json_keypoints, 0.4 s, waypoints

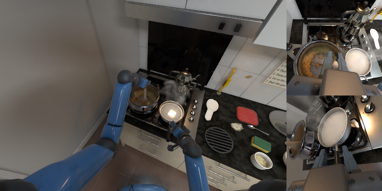R 463 -197 201, 82 8 -57, -32 -76 -56, 42. L 673 -24 367, 58 -48 -67, -64 -77 0, 14. Base. Head 0 50. Camera 107 0 911, 64 0 -77, 0 -100 0
{"right": {"points": [365.0, -206.0, 269.3, 473.1, -173.2, 218.2, 452.9, -220.5, 183.1]}, "left": {"points": [603.6, 33.0, 446.8, 662.0, -37.0, 367.0, 683.4, -11.1, 367.1]}, "base": [0.0, 0.0, 0.000], "head": [0.001, 0.872]}

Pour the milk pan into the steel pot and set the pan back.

{"right": {"points": [365.2, -205.9, 269.2, 473.2, -173.0, 218.1, 453.1, -220.4, 183.0]}, "left": {"points": [628.6, -15.0, 446.6, 691.0, -80.0, 366.7, 704.0, -64.5, 366.8]}, "base": [0.1, 0.0, 0.000], "head": [0.004, 0.871]}
